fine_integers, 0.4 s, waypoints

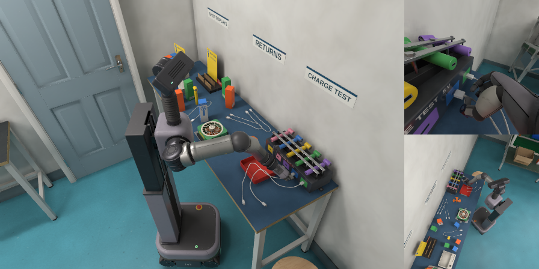R 619 -17 49, 54 31 -78, 50 -87 1, 7, tips 15 25 90, 15 52 91, 5 36 62, -8 34 55. Base. Camera 303 -959 1260, -10 72 -69, 99 5 -9
61884,-1659,4943,-27197,-7312,-9575,677,1453,2504,9003,1489,5247,9081,545,3635,6232,-828,3359,5511,0,0,0

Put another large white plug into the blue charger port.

62278,-1411,3417,-27154,-7290,-9654,766,1441,2512,8983,1500,5387,9159,547,3634,6286,-826,3422,5574,25,17,11
